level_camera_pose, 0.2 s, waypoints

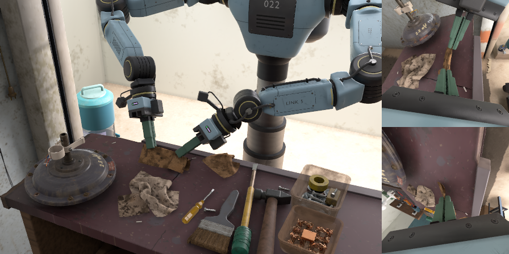R -110 593 890, 16 80 -58, 35 50 79, 2. L -27 592 851, -78 62 -6, 32 49 82, 2. Camera 635, 0 52 86, 100 1 0
R473648473516580442535550579002 L493648463422562494532549582002

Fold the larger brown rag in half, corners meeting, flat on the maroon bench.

R476652479517580443533550580000 L497652469422562492530549582000
